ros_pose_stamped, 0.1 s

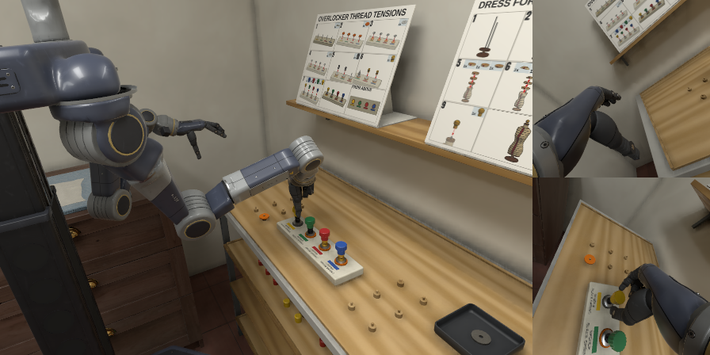R 522 -39 88, 0 0 -100, 39 92 0, 22, tips 15 21 125, 15 72 125, 7 44 69, -10 40 61, -22 40 55. L 399 351 201, 50 0 -87, -87 0 -50, 96, tips 15 12 123, 21 -106 124, 4 -106 125, -13 -107 122, -28 -104 102. Base. Camera 93 -819 589, 36 84 -41, 90 -43 -8
right_pose: {position: {x: 0.5217, y: -0.0387, z: 0.0879}, orientation: {x: -0.198, y: -0.980, z: -0.001, w: 0.002}}
right_gripper: {position: 0.0221}
right_thumb: {thumb_x: 0.0153, thumb_y: 0.0210, thumb_z: 0.1245}
right_index: {index_x: 0.0149, index_y: 0.0722, index_z: 0.1253}
right_middle: {middle_x: 0.0066, middle_y: 0.0440, middle_z: 0.0686}
right_ring: {ring_x: -0.0095, ring_y: 0.0405, ring_z: 0.0614}
right_little: {little_x: -0.0216, little_y: 0.0400, little_z: 0.0553}
left_pose: {position: {x: 0.3985, y: 0.3514, z: 0.2013}, orientation: {x: -0.682, y: 0.684, z: -0.184, w: 0.181}}
left_gripper: {position: 0.0960}
left_thumb: {thumb_x: 0.0150, thumb_y: 0.0120, thumb_z: 0.1231}
left_index: {index_x: 0.0211, index_y: -0.1057, index_z: 0.1242}
left_middle: {middle_x: 0.0040, middle_y: -0.1062, middle_z: 0.1253}
left_ring: {ring_x: -0.0125, ring_y: -0.1069, ring_z: 0.1216}
left_little: {little_x: -0.0282, little_y: -0.1044, little_z: 0.1022}
base: {forward: 0.0000, left: 0.0000, turn_left: 0.000}

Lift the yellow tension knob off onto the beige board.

right_pose: {position: {x: 0.5217, y: -0.0386, z: 0.0874}, orientation: {x: -0.406, y: -0.914, z: 0.003, w: 0.000}}
right_gripper: {position: 0.0228}
right_thumb: {thumb_x: 0.0150, thumb_y: 0.0208, thumb_z: 0.1245}
right_index: {index_x: 0.0149, index_y: 0.0720, index_z: 0.1252}
right_middle: {middle_x: 0.0066, middle_y: 0.0441, middle_z: 0.0734}
right_ring: {ring_x: -0.0095, ring_y: 0.0405, ring_z: 0.0634}
right_little: {little_x: -0.0204, little_y: 0.0381, little_z: 0.0576}
left_pose: {position: {x: 0.3989, y: 0.3512, z: 0.2012}, orientation: {x: -0.682, y: 0.684, z: -0.184, w: 0.181}}
base: {forward: 0.0000, left: -0.0001, turn_left: 0.000}
